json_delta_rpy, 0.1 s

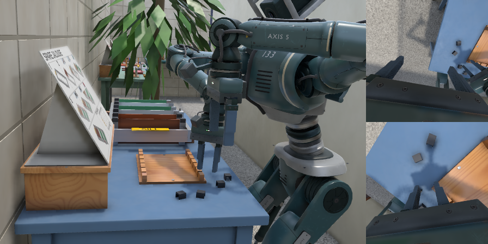R 304 135 62, 8 13 -99, 84 -54 0, 34. L 338 362 224, 0 1 -100, 0 -100 -1, 110. Base. Camera 550 1095 417, -17 -96 -22, -99 16 5

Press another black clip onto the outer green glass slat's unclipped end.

{"right": {"position": {"x": -6.0, "y": -0.4, "z": 0.2}, "rotation": {"roll": -0.9, "pitch": 0.9, "yaw": -8.0}}}
